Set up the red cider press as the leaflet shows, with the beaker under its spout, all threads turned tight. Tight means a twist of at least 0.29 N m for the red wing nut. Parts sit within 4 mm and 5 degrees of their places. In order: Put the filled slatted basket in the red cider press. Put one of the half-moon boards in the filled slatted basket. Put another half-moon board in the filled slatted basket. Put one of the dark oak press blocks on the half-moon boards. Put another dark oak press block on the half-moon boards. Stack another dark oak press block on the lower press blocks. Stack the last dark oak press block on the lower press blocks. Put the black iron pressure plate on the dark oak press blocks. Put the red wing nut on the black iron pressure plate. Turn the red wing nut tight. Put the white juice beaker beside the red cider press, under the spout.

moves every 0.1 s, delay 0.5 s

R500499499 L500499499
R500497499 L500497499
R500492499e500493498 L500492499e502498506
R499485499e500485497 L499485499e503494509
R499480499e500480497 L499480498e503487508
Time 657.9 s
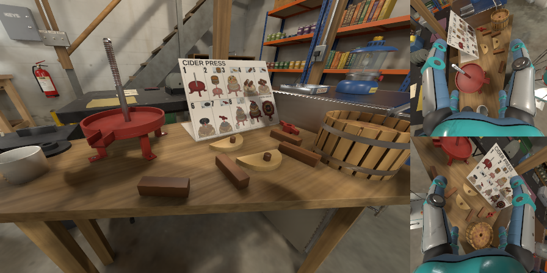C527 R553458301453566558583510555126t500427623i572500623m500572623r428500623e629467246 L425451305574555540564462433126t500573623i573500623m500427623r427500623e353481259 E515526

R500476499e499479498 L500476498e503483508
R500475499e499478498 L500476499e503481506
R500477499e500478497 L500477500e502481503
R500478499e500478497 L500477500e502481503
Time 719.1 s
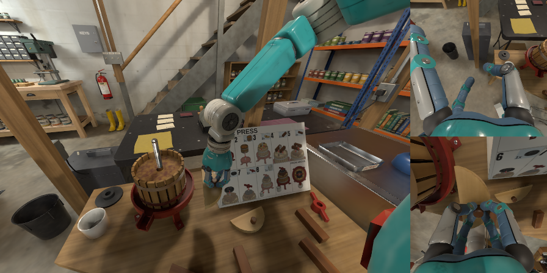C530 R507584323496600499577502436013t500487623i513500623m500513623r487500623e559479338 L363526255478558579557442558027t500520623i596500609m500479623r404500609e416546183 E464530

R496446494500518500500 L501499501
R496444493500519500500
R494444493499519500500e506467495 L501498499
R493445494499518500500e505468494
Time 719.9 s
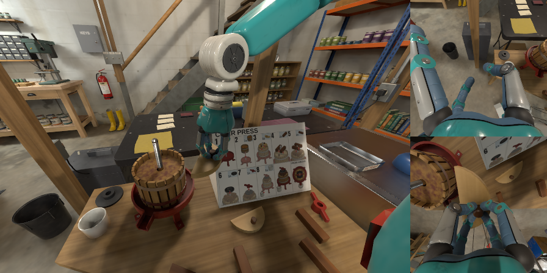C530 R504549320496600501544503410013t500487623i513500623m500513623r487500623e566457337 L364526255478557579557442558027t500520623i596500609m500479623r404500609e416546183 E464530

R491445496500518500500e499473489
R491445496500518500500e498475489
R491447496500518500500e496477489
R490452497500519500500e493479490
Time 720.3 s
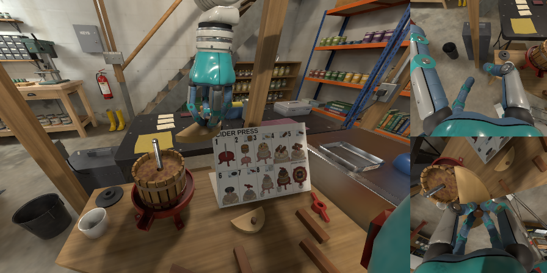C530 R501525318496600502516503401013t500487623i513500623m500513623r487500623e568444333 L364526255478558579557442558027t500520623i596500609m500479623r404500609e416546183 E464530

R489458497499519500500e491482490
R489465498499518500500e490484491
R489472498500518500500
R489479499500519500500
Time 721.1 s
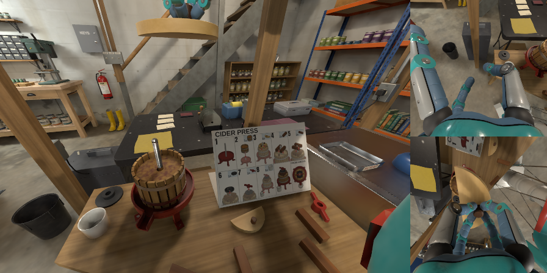C530 R491482315498600503457502410013t500487623i513500623m500513623r487500623e563425324 L364526255478557579557442558027t500520623i596500609m500479623r404500609e416546183 E464530

R488499501500519500500t500509495i487499493m499485491r514499492e487494495
R489499502500519501500
R489498503500518501500
R489498503500518500500
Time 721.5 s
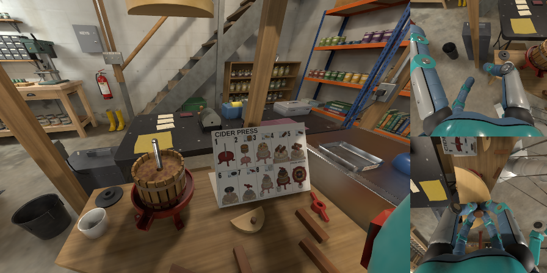C530 R486479316500600504436503423013t500487623i513500623m500513623r487500623e557423323 L363526255478558579557442558027t500520623i596500609m500479623r404500609e416546183 E464530

R489499504500519500500
R489499504500519500500
R489498505500518500500
R490498505500518500500e487497494
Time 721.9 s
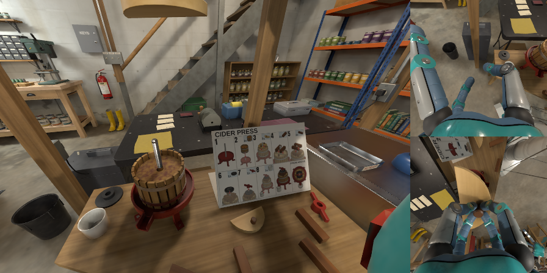C530 R480479317500600504415502447013t500487623i513500623m500513623r487500623e552421321 L363526255478557579557442558027t500520623i596500609m500479623r404500609e416546183 E464530

R490499505500519500500e488496494
R490498505500519500500
R491498506500518500500
R492499507500518500500i487499494m500486493r514499493
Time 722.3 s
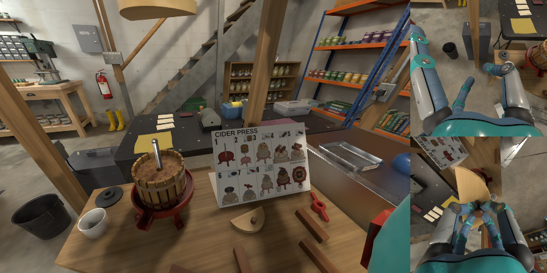C530 R475479319502600503403503474013t500487623i513500623m500513623r487500623e546421320 L363526254478558579557442558027t500520623i596500609m500479623r404500609e416546183 E464530

R493499507500519500500
R494499506500519500500i487499494r514499493
R494498506500519501500i487499493r514499493e492498495
R494498506500518501500
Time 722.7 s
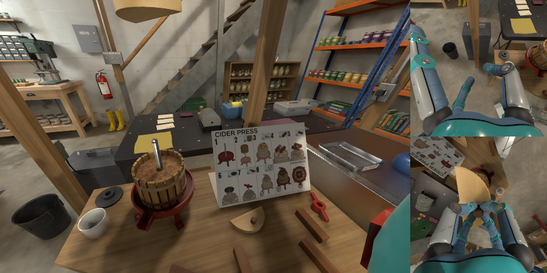C530 R470479322503600503400503502013t500487623i513500623m500513623r487500623e541420318 L363526255478557579557442558027t500520623i596500609m500479623r404500609e416546183 E464530

R495498507500518500500
R496499507500519500500
R497499507500519500500
R497498507500518500500
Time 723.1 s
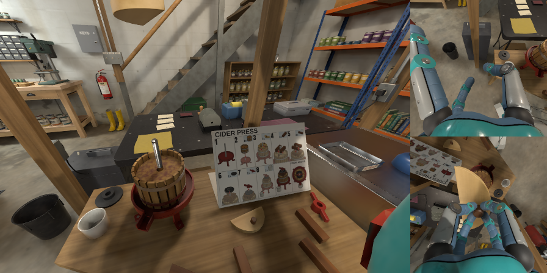C530 R468479325504600502404503528013t500487623i513500623m500513623r487500623e537420317 L363526255478558579557442558027t500520623i596500609m500479623r404500609e416547183 E464530

R497498507500518500500i487499493r514499492
R498499508500519500500i487499493r514499492e494499497
R499499508500519500500i487499493r514499492
R499498507500518500500i487499493r514499493
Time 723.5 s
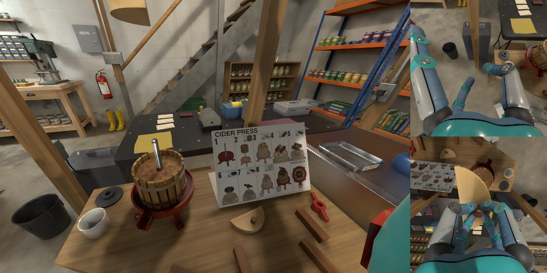C530 R465479329504600501418503557013t500487623i513500623m500513623r487500623e534420316 L363526254478558579557442558027t500520623i596500609m500479623r404500609e416546183 E464530

R499499507500518500500i487499493r514499493
R499503508500519500500i487499493r514499493
R500507508500519500500i487499493r514499493
R500511508500518500500i487499493r514499493
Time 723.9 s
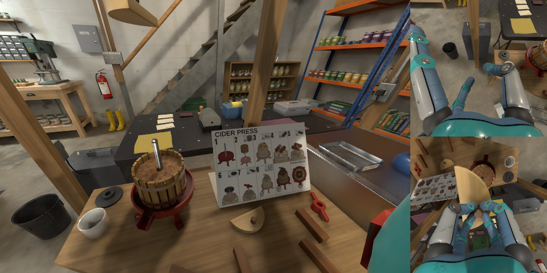C530 R464479332505600500435503576013t500487623i513500623m500513623r487500623e532421315 L363526255477557579557442558027t500520623i596500609m500479623r404500609e416546183 E464530

R500516508500518500500i487499493r514499493e496505501
R500523508500519500500i487499493r514499493e496508504
R499528508501519500500i487499493r514499493e498515510
R499534509500519500500i487499493r514499493e497518511
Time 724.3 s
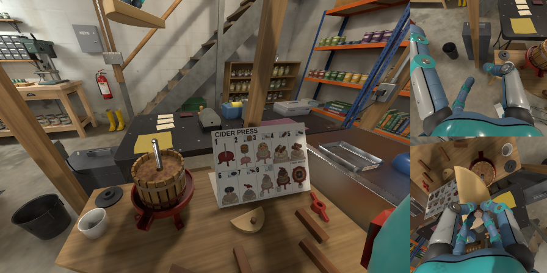C530 R463481336505600498459503591013t500487623i513500623m500513623r487500623e530422315 L363526255478558579557442558027t500520623i596500609m500479623r404500609e416546183 E464530

R500538509500518501500i487499493r514499493
R500539508500518501500i487499493r514499493
R500540508500519500500i487499493m499486492r514499493
R500540508500519500500i487499493m499486492r514499493
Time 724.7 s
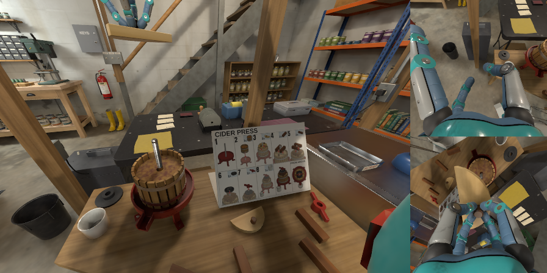C530 R463490340504600497487503599013t500487623i513500623m500513623r487500623e528427318 L363526255478557579557442558027t500520623i596500609m500479623r404500609e416546183 E464530

R500540508500518500500t500509496i487499493m499486492r514499493e495525509
R500540507500518500500i487498493r514498493e495525508
R501540506500519501500i487498493m499486493r514498493e495522506
R501540505500519501500i487498493m499486493r514498493
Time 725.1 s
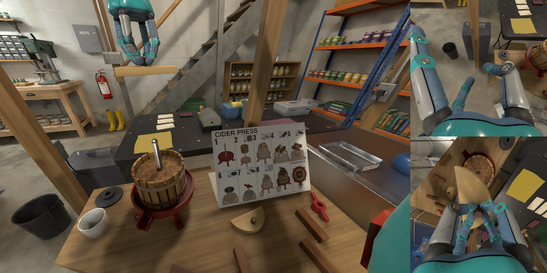C530 R463510344503600496519503598013t500487623i513500623m500513623r487500623e526435322 L363526255478557579557442558027t500520623i596500609m500479623r404500609e416546183 E464530

R501540505500519500500t500509495i487498493m499486493r514498493e495530507
R501540505500518500500i487498493r514498492
R502540504500518500500i487498493m499486492r514498492
R502538503501518500500i487498493m499486492r514498492
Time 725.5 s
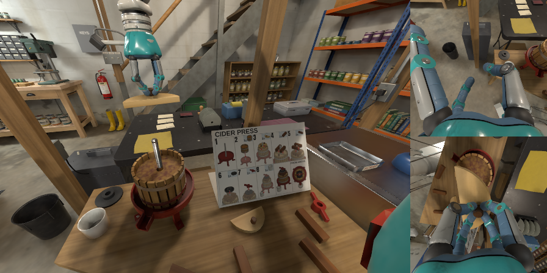C530 R463526347503600496543503590013t500487623i513500623m500513623r487500623e524445325 L363526254478558579557442558027t500520623i596500609m500479623r404500609e416546183 E464530

R501536502501516501500i487498493m499486493r514498493
R501532502500512501500i487498493m499486493r514498493
R501527501500508500500i487498493m499486493r514498493
R501515500500504500500i487498493m499486493r514498493
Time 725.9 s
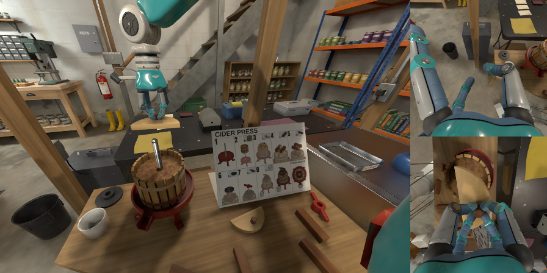C530 R463545350501600495567503574013t500487623i513500623m500513623r487500623e521458327 L363526254478558579557442559027t500520623i596500609m500479623r404500609e416546183 E464530

Ri487498493m499486493r514498493
Ri487498493m499486493r514498493
Ri487498493m499486493r514498493
Ri487498493m499486493r514498493
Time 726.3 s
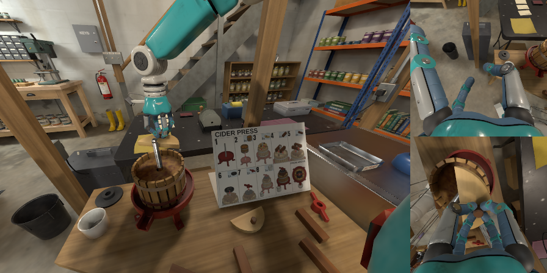C530 R464562351500600495582503557013t500487623i513500623m500513623r487500623e519469327 L363526254478558579557442559027t500520623i596500609m500479623r404500609e416546183 E464530

Ri487498493m499486493r514498493
Ri487498493m499486493r514498493
Ri487498493m499486493r514498493
Ri487498493m499486493r514498493
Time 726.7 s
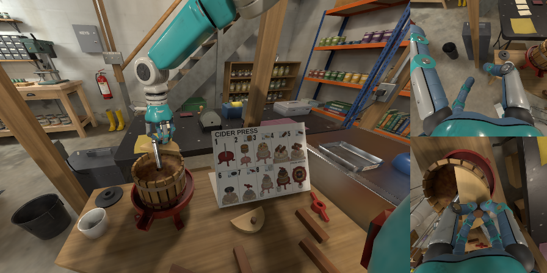C530 R464563351500600495583503556013t500487623i513500623m500513623r487500623e519470327 L363526255478558579557442558027t500520623i596500609m500479623r404500609e416546183 E464530

R500498499i487498493m499486493r514498493
Ri487498493m499486493r514498493
Ri487498493m499486493r514498493
R501501499i487498493m499486493r514498493
R501506499i487498493m499486493r514498493
R500507499i487498493m499486493r514498493
R500503499i487498493m499486493r514498493
Ri487498493m499486493r514498493e496498498
Ri487498493m499486493r514498493
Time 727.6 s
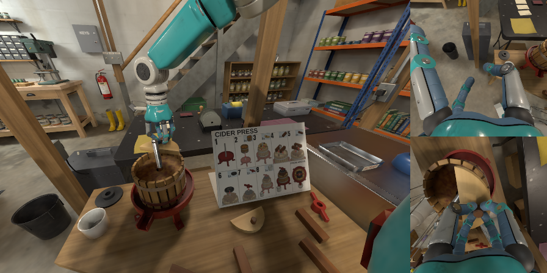C530 R464564351500600495583503556013t500487623i513500623m500513623r487500623e519470327 L363526255478558579557442558027t500520623i596500609m500479623r404500609e416546183 E464530

Ri487498493m499486493r514498493
Ri487498493m499486493r514498493
R501498500i487498493m499486493r514498493
Ri487498493m499486493r514498493
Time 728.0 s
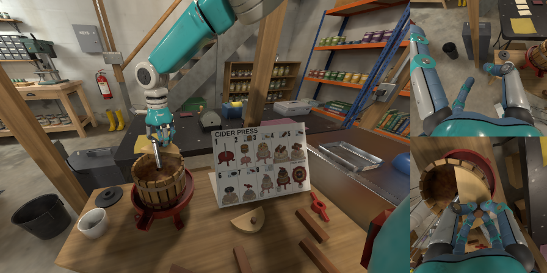C530 R464566351500600495582503556013t500487623i513500623m500513623r487500623e518472326 L363526254478558579557442558027t500520623i596500609m500479623r404500609e416546183 E464530

Ri487498493m499486493r514498493
Ri487498493m499486493r514498493
Ri487498493m499486493r514498493
R501501497i487498493m499486493r514498493
R502505493500501500500i487498493m499486493r514498493
R502508492i487498493m499486493r514498493e504507502
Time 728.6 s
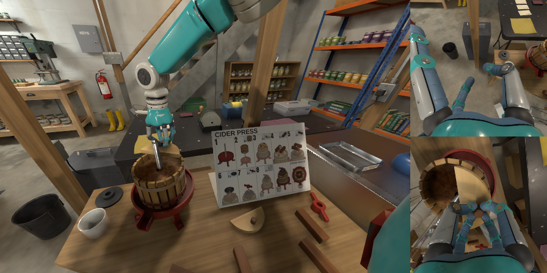C530 R464566351500600495583503556013t500487623i513500623m500513623r487500623e518472326 L363526255478558579557442558027t500520623i596500609m500479623r404500609e416546183 E464530

R501510496500501500500i487498493m499486493r514498493
R501511499i487498493m499486493r514498493
R501510499i487498493m499486493r514498493
R501509499i487498493m499486493r514498493
R501509500i487498493m499486493r514498493
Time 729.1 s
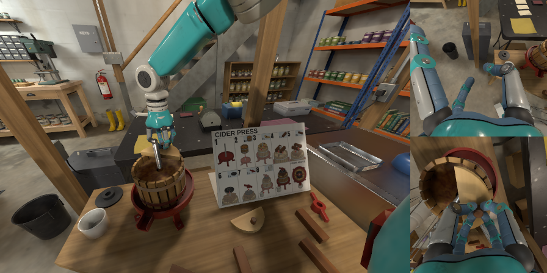C530 R464568349500600495583503556013t500487623i513500623m500513623r487500623e518473327 L363526255478558579557442558027t500520623i596500609m500479623r404500609e416546183 E464530

R501508500i487498493m499486493r514498493
R501506499i487498493m499486493r514498493
R501503499i487498493m499486493r514498493
Ri487498493m499486493r514498493
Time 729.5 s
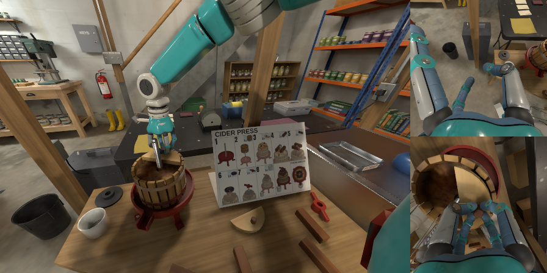C530 R464573349500600495583503555013t500487623i513500623m500513623r487500623e518477326 L363526255478558579557442558027t500520623i596500609m500479623r404500609e416546183 E464530

Ri487498493m499486493r514498493
Ri487498493m499486493r514498493
Ri487498493m499486493r514498493
Rt500497499i502500500m500502500r498500500
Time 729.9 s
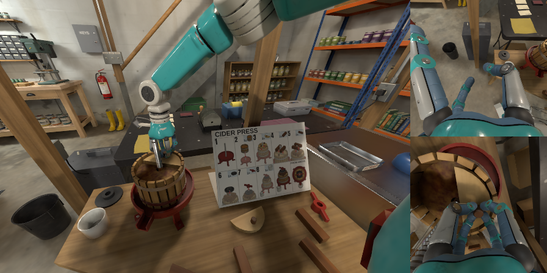C530 R464577349500600495583503555013t500487623i513500623m500513623r487500623e518480326 L363526255478557579557442558027t500520623i596500609m500479623r404500609e416546183 E464530

hold
Rt500497499i502500500m500502500r498500500
Rt500496500i503500500m500503500r497500500
R500499500t500495501
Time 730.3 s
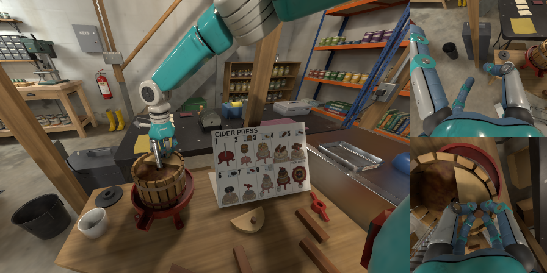C530 R465577349500600495583503555013t500487623i513500623m500513623r487500623e518480326 L363526255478558579557442558027t500520623i596500609m500479623r404500609e416546183 E464530

Rt500495501
Ri503500500m500503500r497500500
hold
Ri503500500m500503500
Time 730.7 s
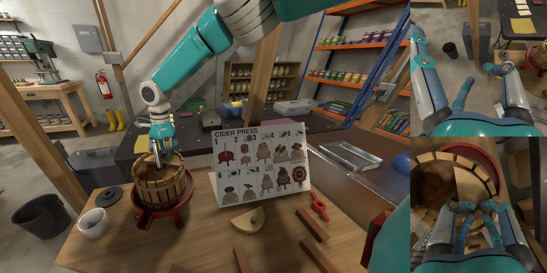C530 R465577349500600495583503555020t500482622i516500623m500516623r484500623e518480326 L363526255478558579557442558027t500520623i596500609m500479623r404500609e416546183 E464530

Ri503500500m500503500r497500500
Rr498500500
Rm500503500
Rm500504500
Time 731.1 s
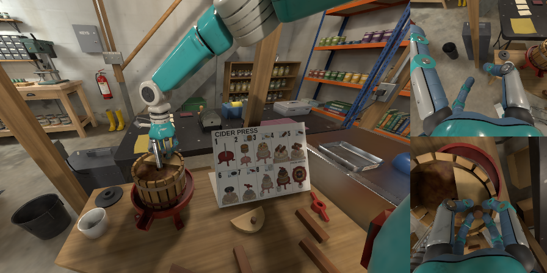C530 R464577349500600495583503555026t500478623i518500623m500518623r481500623e517481325 L363526255478558579557442558027t500520623i596500609m500479623r404500609e416546183 E464530

R501494499m500504501
R501486499m500506502
R500477500m500502501
R500469499m500499500
